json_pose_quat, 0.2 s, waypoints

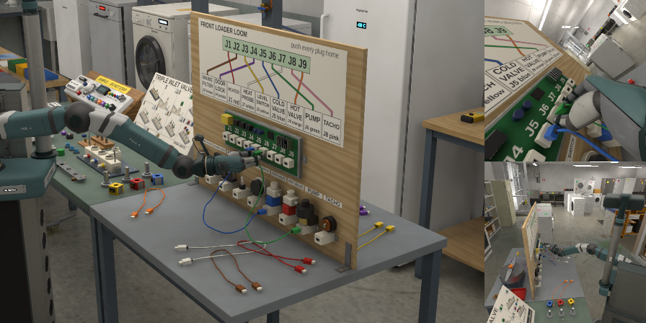R 153 881 252, -48 87 11, 87 49 -1, 9, tips 16 30 124, 15 64 125, 6 43 71. Base. Camera 2334 709 995, -94 5 -33, 6 100 -1
{"arm": {"position": [0.153, 0.881, 0.252], "rotation": [0.642, -0.341, -0.576, -0.375], "gripper": 0.009, "thumb": [0.016, 0.030, 0.124], "index": [0.015, 0.064, 0.125], "middle": [0.006, 0.043, 0.071]}, "base": [0.000, 0.000, 0.000]}

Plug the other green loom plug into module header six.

{"arm": {"position": [0.152, 0.882, 0.252], "rotation": [0.642, -0.340, -0.575, -0.376], "gripper": 0.015, "thumb": [0.015, 0.026, 0.124], "index": [0.015, 0.067, 0.125], "middle": [0.006, 0.044, 0.077]}, "base": [0.000, 0.000, -0.001]}
